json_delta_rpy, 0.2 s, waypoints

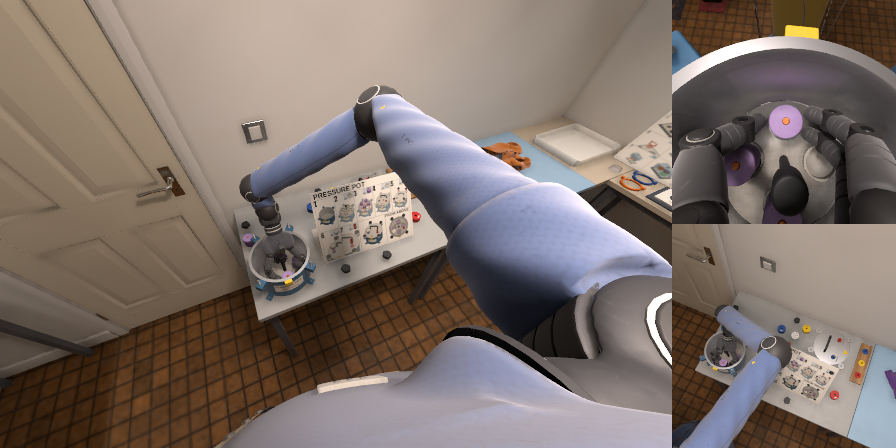R 612 -3 57, -52 -3 -86, -8 100 1, 49, tips 0 -36 176, 15 35 178, -15 35 178. Base. Head -19 50. Camera 131 -28 900, 60 -21 -77, -33 -95 0

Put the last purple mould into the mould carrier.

{"arm": {"position": {"x": 9.5, "y": -3.3, "z": 60.0}, "thumb": {"thumb_x": 0.0, "thumb_y": 0.7, "thumb_z": 0.0}, "index": {"index_x": 0.0, "index_y": 0.5, "index_z": -0.1}, "middle": {"middle_x": 0.0, "middle_y": -0.2, "middle_z": 0.1}}, "base": {"forward": -0.2, "left": 0.5, "turn_left": 0.0}, "head": {"pan": 0.1, "tilt": 0.0}}
